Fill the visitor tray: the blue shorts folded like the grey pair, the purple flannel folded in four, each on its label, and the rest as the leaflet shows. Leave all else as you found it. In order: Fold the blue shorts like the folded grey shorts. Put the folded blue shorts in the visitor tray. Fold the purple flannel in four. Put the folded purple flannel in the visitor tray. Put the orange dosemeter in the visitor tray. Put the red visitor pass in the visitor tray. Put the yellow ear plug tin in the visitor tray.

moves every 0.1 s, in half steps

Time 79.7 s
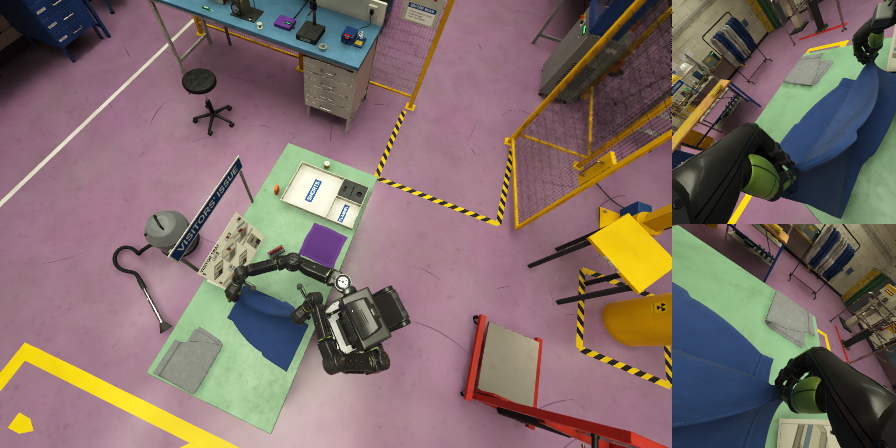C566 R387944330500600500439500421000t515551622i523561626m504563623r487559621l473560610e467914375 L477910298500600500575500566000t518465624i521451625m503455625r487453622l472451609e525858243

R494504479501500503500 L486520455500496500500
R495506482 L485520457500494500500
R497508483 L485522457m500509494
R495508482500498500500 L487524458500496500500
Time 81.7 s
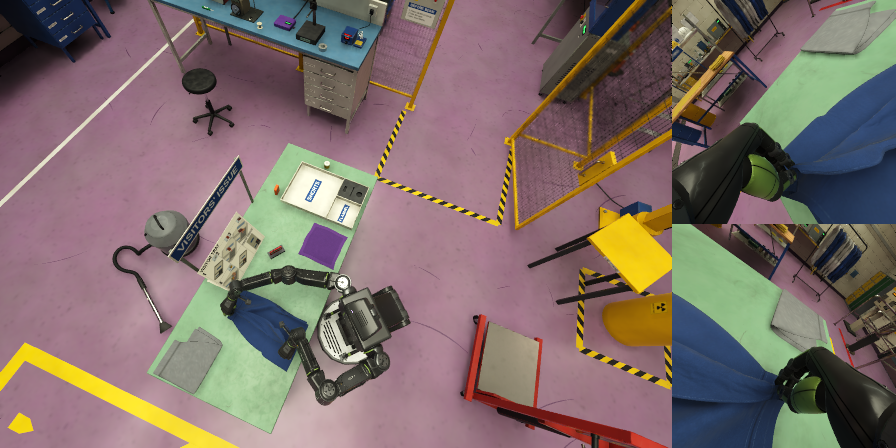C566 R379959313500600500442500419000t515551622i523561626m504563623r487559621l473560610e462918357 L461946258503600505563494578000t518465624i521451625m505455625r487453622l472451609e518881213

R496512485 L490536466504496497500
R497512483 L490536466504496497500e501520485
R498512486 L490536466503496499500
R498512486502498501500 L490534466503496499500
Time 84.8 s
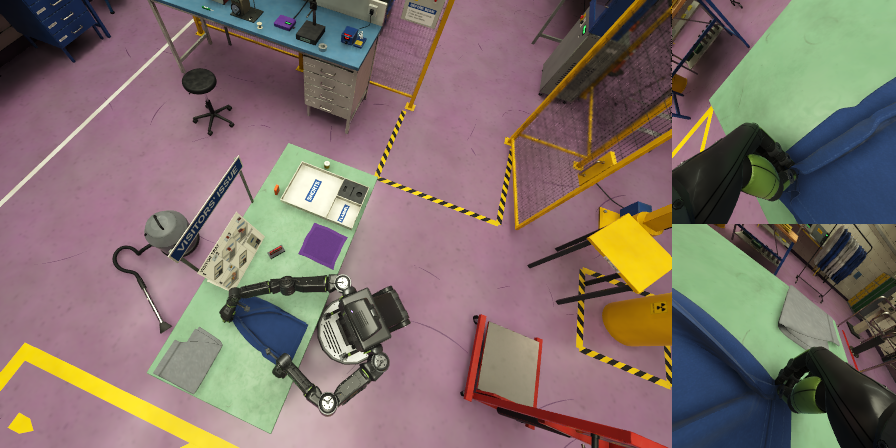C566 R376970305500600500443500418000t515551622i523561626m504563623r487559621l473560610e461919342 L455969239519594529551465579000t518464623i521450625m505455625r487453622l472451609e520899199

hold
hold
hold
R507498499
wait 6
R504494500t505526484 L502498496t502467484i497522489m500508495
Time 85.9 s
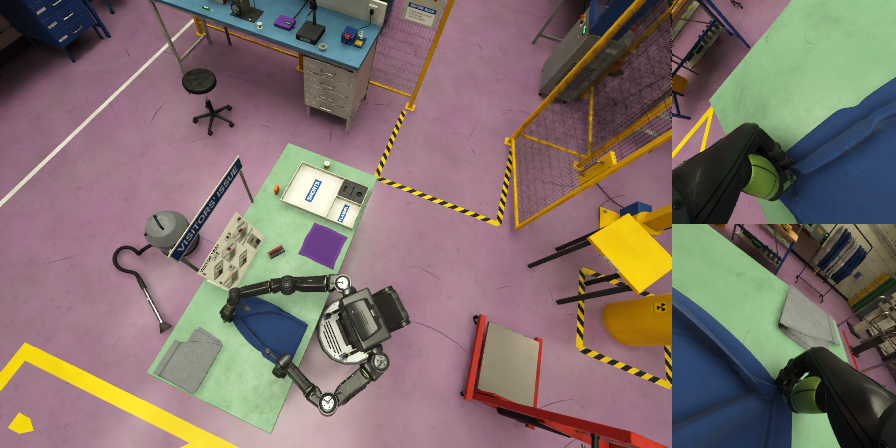C566 R377970305500600500443500418000t515551621i523561626m504563623r487559621l473560610e461919343 L455969239519594529551466579000t518464623i521450625m505455625r487453622l472451609e520899199

R503492499t503513492i497488495m500501500r500505501l499506500 L501498494t500478491i499511495m499498498r499492501l498493502
Rt501485502i498506500m500510502r500511501l499514501 L502498492t498503500i500486502m498483501r499480502l497481502
R505494498t501466503i498518500m500516502r500516500l500519500 L502496492t497521501i500475501m499468501r499469501l500469500
Rt502463503i499520500m500515501 L499496493t496527501i500472499m500471500r500479499
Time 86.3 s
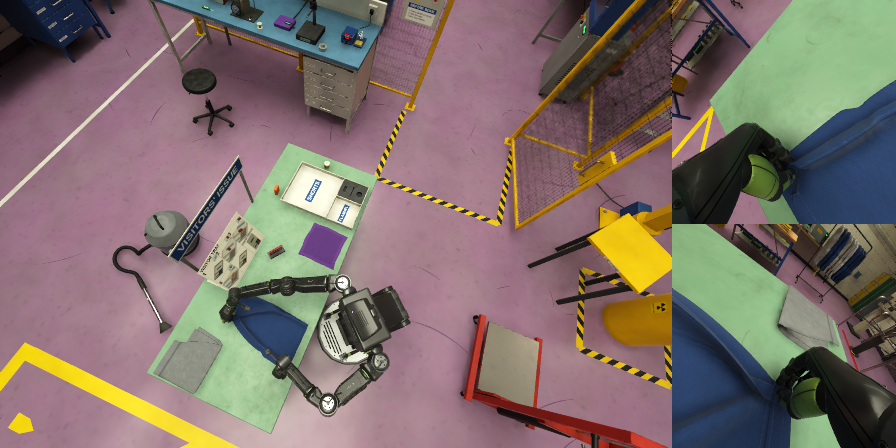C566 R376969305500600500443500418016t515539623i521567625m504572625r487569622l472573610e461918341 L455969238519594529551465579013t517467623i522439627m504438626r486434624l469433611e520899199

R506494501t500473501r500511500l501510499 L499494493t498521501i499481499m500483500r502490498
R506494501t500489500i500505500m500503500r500507500l500505499 L499496493t499508500i499491499m500493500r501494499l502494499
R504494500 L499496493t500501500
R505494498 L501496494r500496500
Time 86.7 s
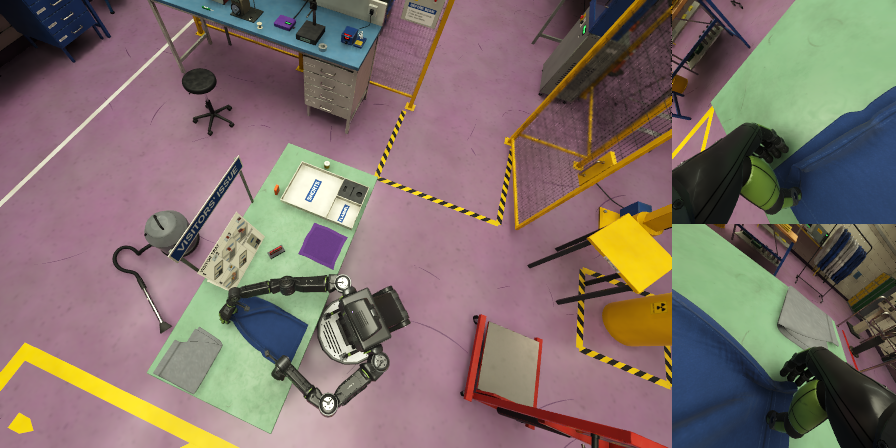C566 R376969306500600500443500418053t515513624i521581626m504581625r487580622l472583609e461918342 L454969236519594529551466579052t515487624i521420626m504420626r487421622l472417610e520899198

R505490498 L501492494
R507482499 L500480491496502503500
R507470499499502502500 L496464489493504505500e503474504
R507456499499504502500 L494450490489506508500
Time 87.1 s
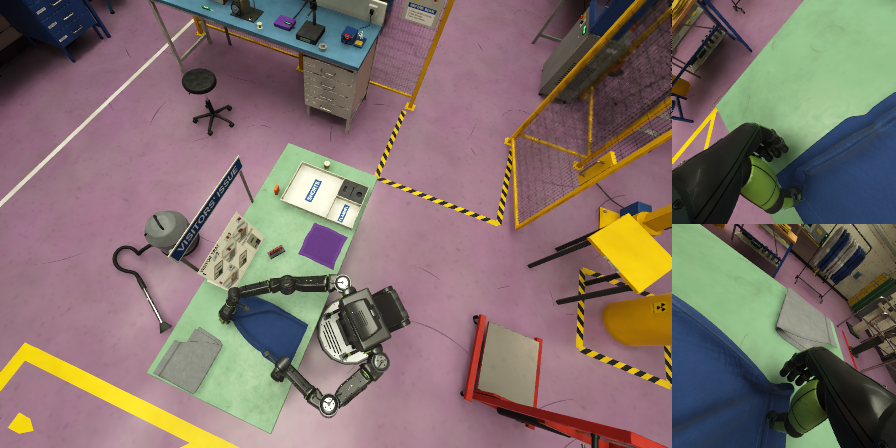C566 R376965305500600500442500418053t515513624i521580626m504581625r487581622l472583609e461918344 L454965234517595526552468579052t515487624i521420626m504420626r488419622l473417610e521897198

R508448502499506502500 L492440494487510509500
R510444503496510503500 L489440499487514509500
R513446504496514503500 L489446504488516512500
R515450510497516501500 L489454508488516512500
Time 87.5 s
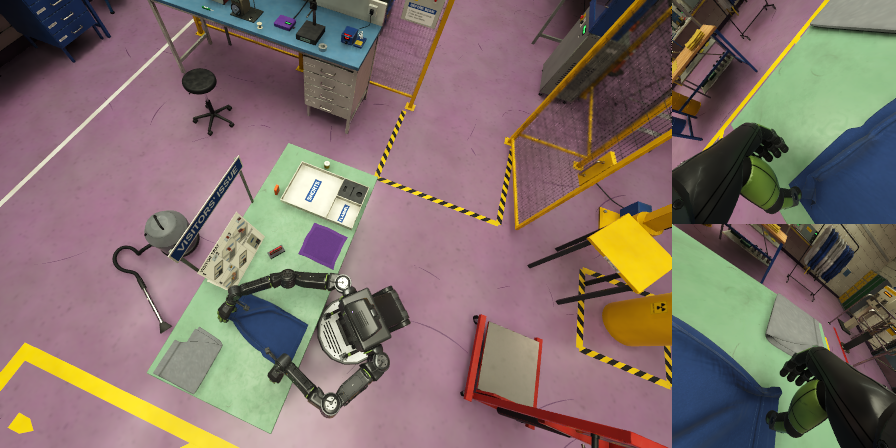C566 R378955306498600498437497423053t515513624i521580626m504581625r487581622l472583609e462917353 L451953234512598516561480576052t515487624i521420626m504420626r488419622l473417610e522890199

R518450513497516501500 L487456509488516512500
R519456516498514504500 L488462512490516511500
R519462516499514502500 L489468513491516509500e498480513
R517470515499510502500 L491478514492512507500
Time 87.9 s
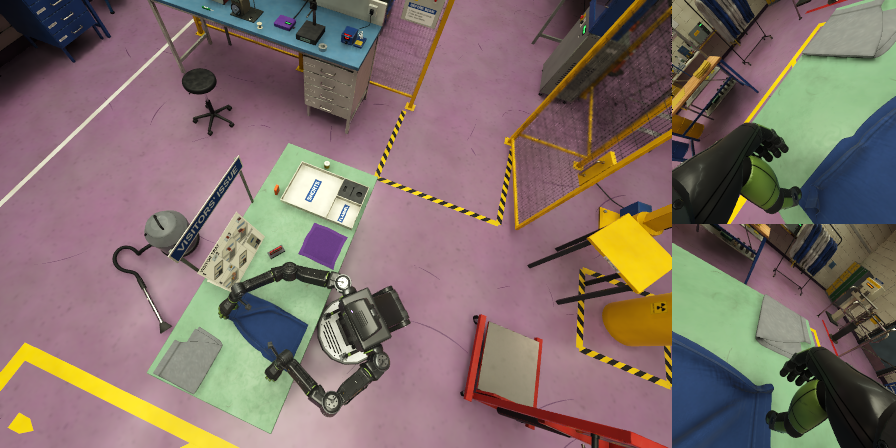C566 R381946309496600497428496430053t515513624i521580626m504581625r487581622l472583609e463916363 L448945236506600507571491570052t515487624i521420626m504420626r488419622l473417610e522885202

R513476511497508501500 L492484512495508506500
R508488506
L500496500
L503498499500500500500
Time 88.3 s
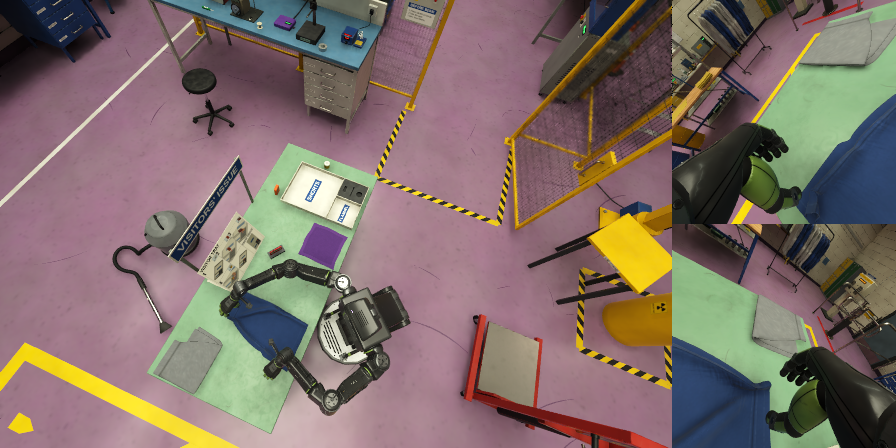C566 R382943311496600496426494433053t515513624i521580626m504581625r487581622l472583609e464915366 L446944238504600504574495567052t515487624i521420626m504420626r488419622l473417610e522884203

L503498499
hold
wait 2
R501496498
hold
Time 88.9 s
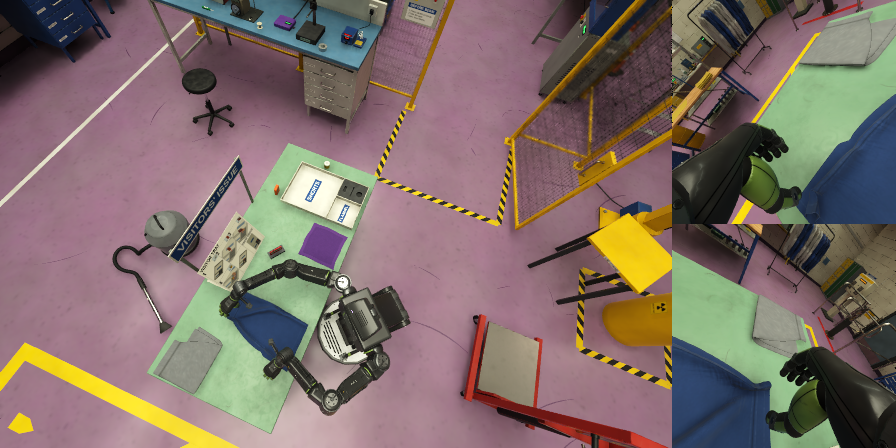C566 R382943311496600496426494433053t515513624i521580626m504581625r487581622l472583609e464915365 L446944238504600504574495567052t515487624i521420626m504420626r488419622l473417610e522884203

hold
hold
R522500491t500493500i500508500m500508500r500508500l501505501e504498515 L511500496500504500500t500508500i500492500m500492500r500492500l500492499
R543502481502502501500 L521502494499508502500
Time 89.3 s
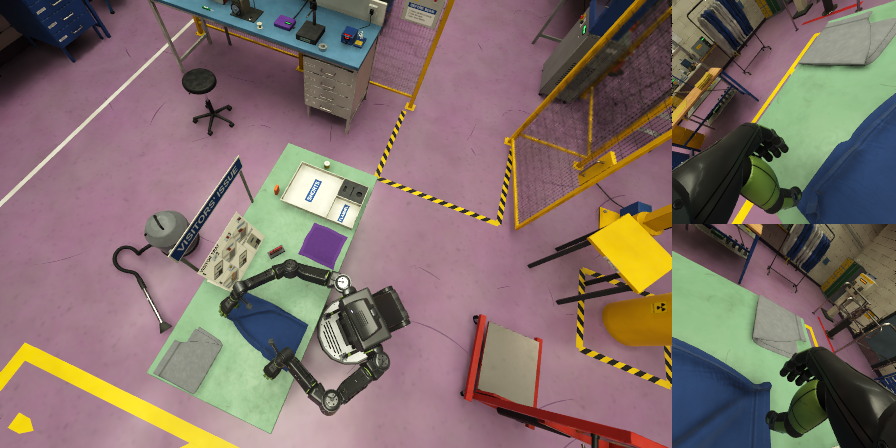C566 R383943310496600496426495433056t515512624i521582626m504582625r487582622l472585610e464915367 L447944238504600504575494566055t515488624i521418626m504418626r488418622l472415609e522884202

R563502471502504501500 L529502492499512502500l500495499
R576504463500504500500l500502499 L534502490499514502500
R582506460501504498500 L534506490499514502500
R582506460501504498500l499504499 L534506490498514504500l500501501
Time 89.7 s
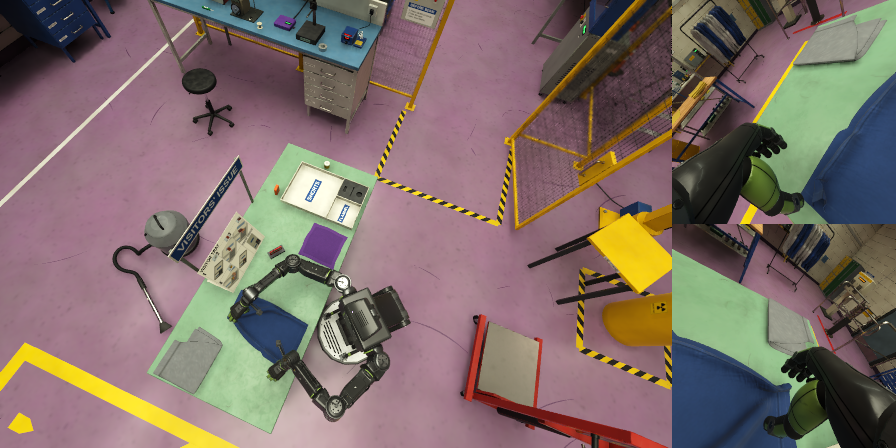C566 R398945303496600497424495435067t515506624i521588626m504588625r487588622l474587610e467917374 L453945236503600502581496559068t515494624i521412626m504412626r488411622l472410609e527884196

R579506461501504498500 L534506490499514502500
R579506461499504497500 L534506490499516502500l500501500e526496473
R581506461499504497500 L536506491499516502500l500499500
R580506463501504498500 L535506492499514502500
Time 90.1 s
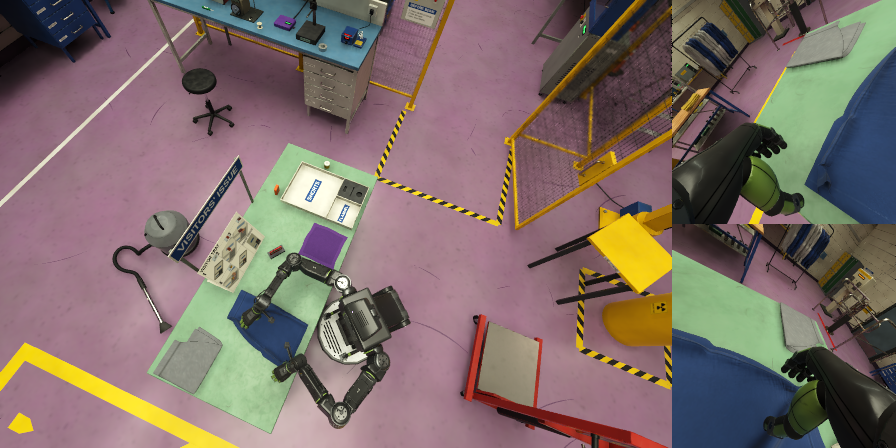C566 R415947295497600497422496438068t515506624i521588626m504588625r487588622l473590609e469919377 L460947234501600501587498549068t515495624i521412626m504412626r488411622l472411609e533883190

R579506461501504498500 L534506490499514502500l500499500
R580506459501504498500 L534506490501514503500
R580506459501504498500 L534506490499516502500
R579506461500504500500e491500478 L534506490499516502500
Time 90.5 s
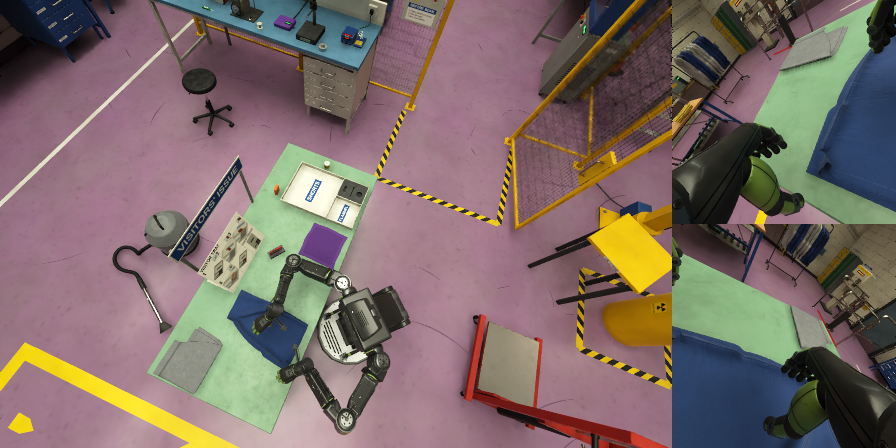C566 R432948286497600498420497440068t515506624i521588626m504588625r487588622l473590609e468920375 L466948232500600500592500539068t515495624i521412626m504412626r488411622l472410609e539885184

R579506461500504500500 L534504490499514502500
R578506462501504498500 L533504492499514502500
R573506464501504498500 L530506492499514502500
R564506469 L529506492499512502500
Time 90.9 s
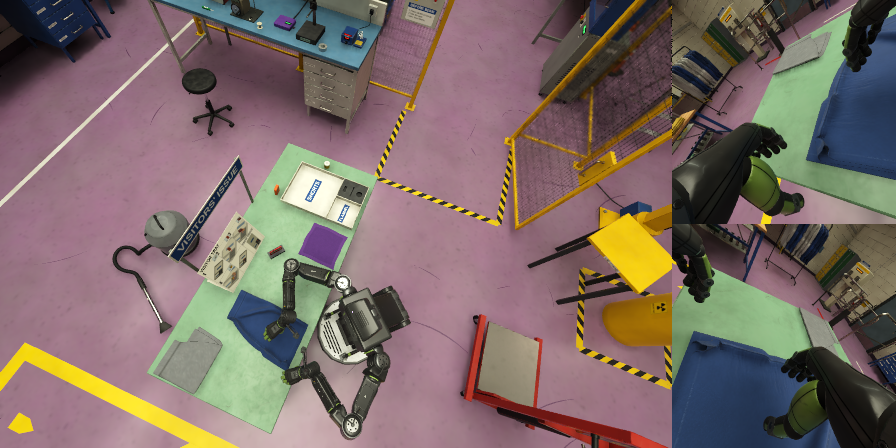C566 R448950278497600498418497443068t515506624i521588626m504588625r487588622l473590609e465921368 L473950230498600499596502529068t515495624i521412626m504412626r488411622l472410609e546886179

R552504474501502498500 L523504493499510502500
R540502482501502498500 L517500497499506502500
R522500491 L509500500500504500500
hold
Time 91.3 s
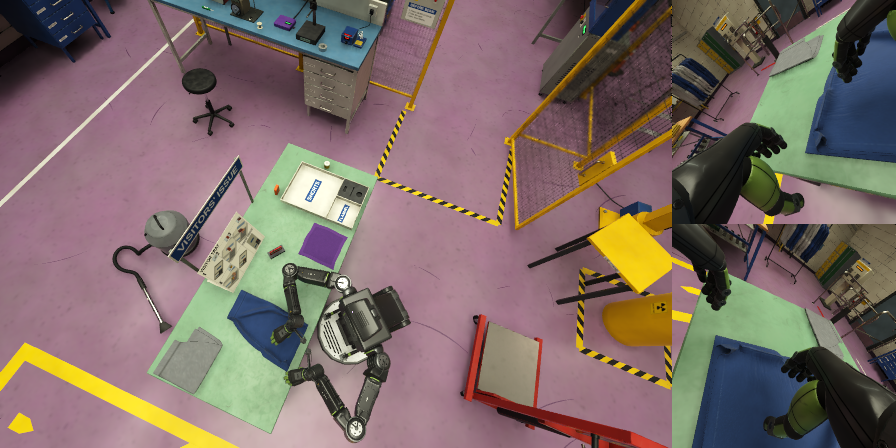C566 R456951274498600499417498444068t515506624i521588626m504588625r487588622l473590609e464921362 L476951229497600499597503524068t515495624i521412626m504412626r488411622l472410609e549888176

L502498501
hold
hold
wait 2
R499498502
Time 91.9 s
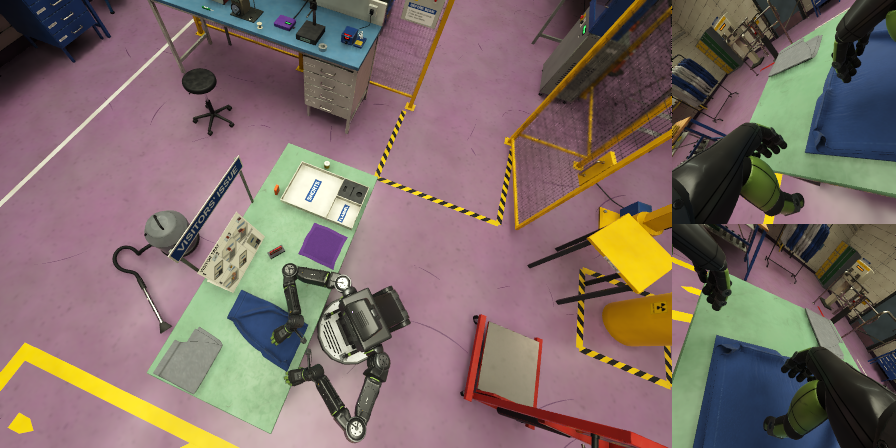C566 R456951274498600499417498444068t515506624i521588626m504588625r487588622l473590609e464921362 L476951229498600499597503524068t515495624i521412626m504412626r488411622l472410609e549888176

hold
hold
hold
B501501498
B503505490
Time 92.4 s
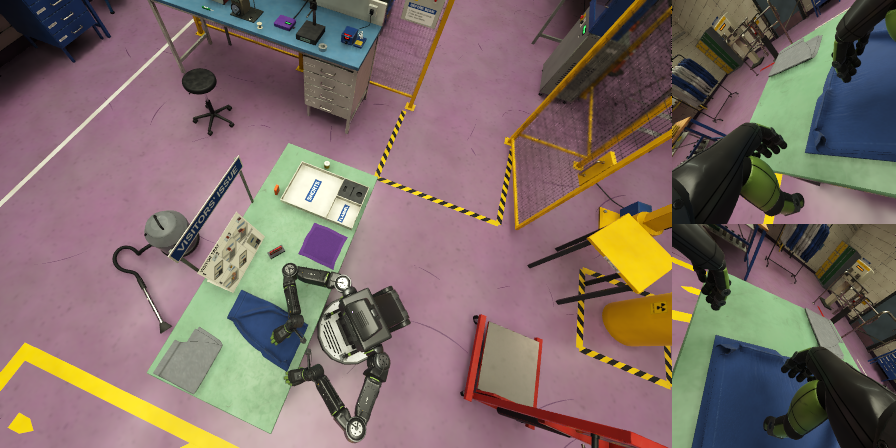C566 R456951274498600499417498444068t515506624i521588626m504588625r487588622l473590609e464921362 L476951229497600499597503524068t515495624i521412626m504412626r488411622l472410609e549888176

B507510478
B510515467
B514520457
B517525447
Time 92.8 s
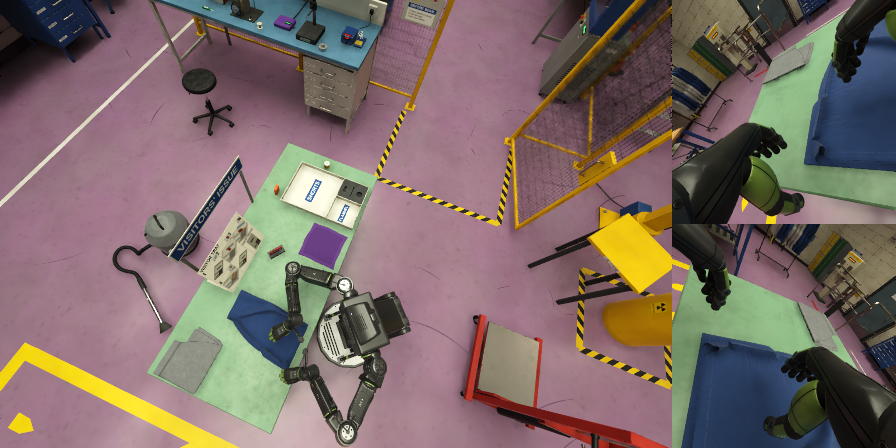C566 R453951278498600499412498452068t515506624i521588626m504588625r487588622l473590609e469921364 L469951231497600499599503515068t515495624i521412626m504412626r488411622l472410609e537888172

B520529438
B523531432
B525533427
B526535423
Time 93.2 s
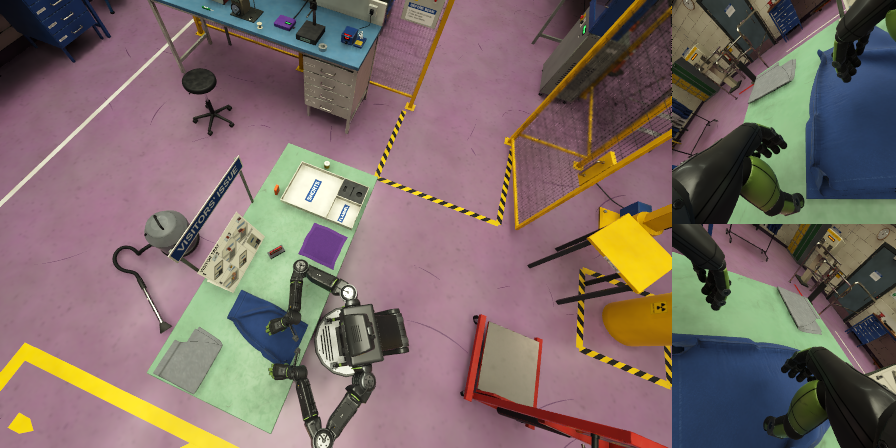C566 R447951286498600499405498470068t515506624i521588626m504588625r487588622l473590609e480921368 L454951237497600500600503495068t515495624i521412626m504412626r488411622l472410609e508888165

B526535421
B527535421
B527535421
B525534425
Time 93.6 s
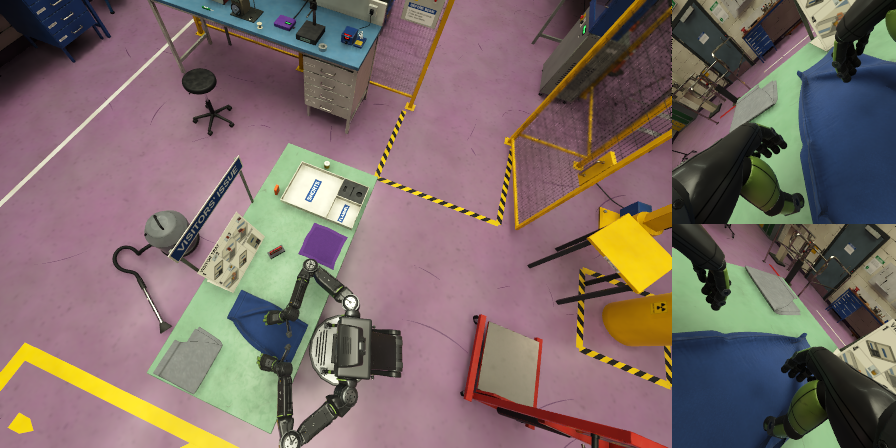C566 R443951297498600500400498494068t515506624i521588626m504588625r487588622l473590609e494921369 L438951248498600501596503471068t515495624i521412626m504412626r488411622l472410609e474888166

B523532430
B521529437
B518525444
B515521452
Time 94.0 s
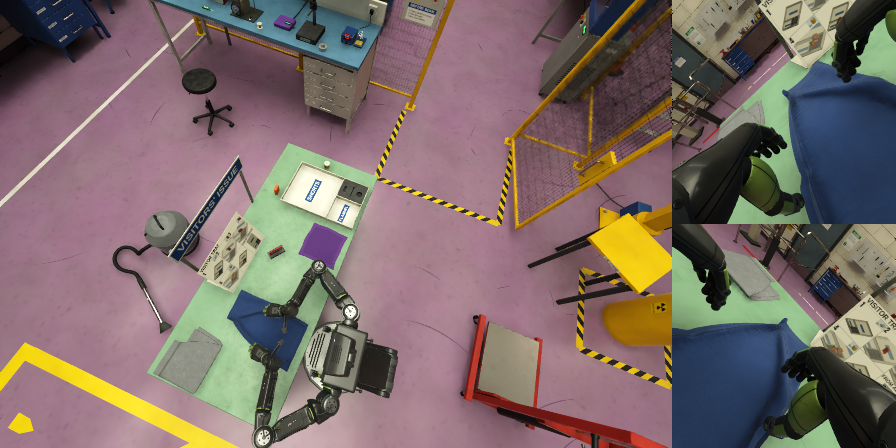C566 R441951306498600501401498513068t515506624i521588626m504588625r487588622l473590609e505921368 L426951259498600501588503453068t515495624i521412626m504412626r488411622l472410609e446888172

B512517462
B508513474
B505507485
hold
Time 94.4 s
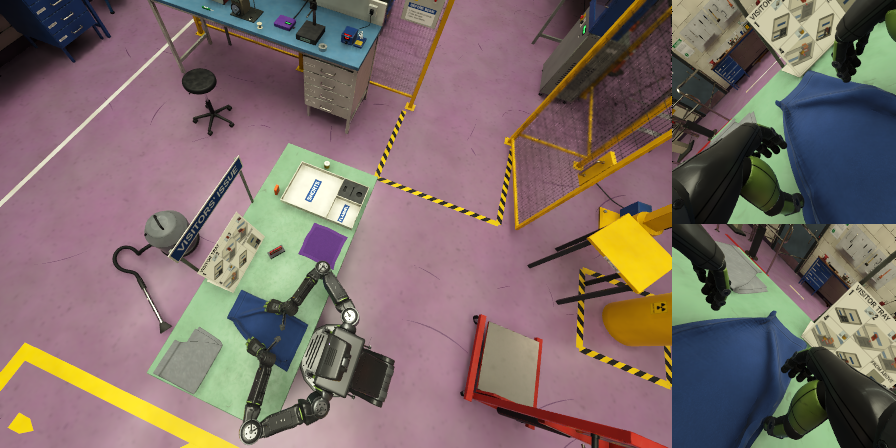C566 R441951311498600501402498522068t515506624i521588626m504588625r487588622l473590609e510921366 L422951265498600501584503446068t515495624i521412626m504412626r488411622l472410609e435888176

hold
hold
hold
hold
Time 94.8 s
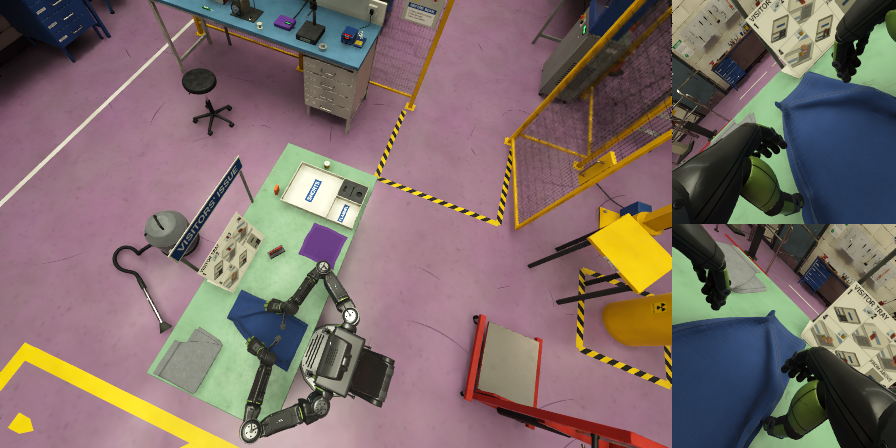C566 R442951312498600501402498522068t515506624i521588626m504588625r487588622l473590609e510921366 L423951266498600501584503446068t515495624i521412626m504412626r488411622l472410609e435888176

R501510498 L500510500
R503522499500498500500 L504522502500502500500
R504534497 L505534503500504500500
R504542497500498500500 L505542504500504500500
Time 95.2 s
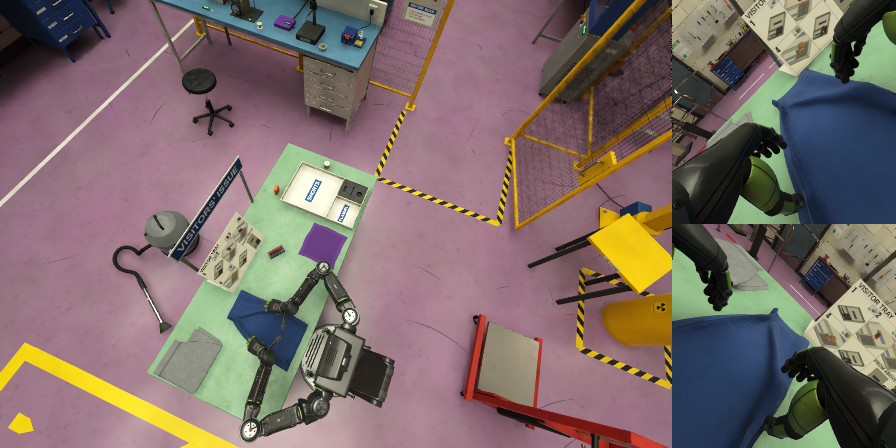C566 R442956311498600501402498521068t515506624i521588626m504588625r487588622l473590609e511924366 L423955266498600501583503445068t515495624i521412626m504412626r488411622l472410609e434890177

R502542496500496500500 L503544504
R504544497 L503544504500502500500
R504544497499498502500 L503544504502504501500e493522505
R504542497501496503500 L504542502502504501500
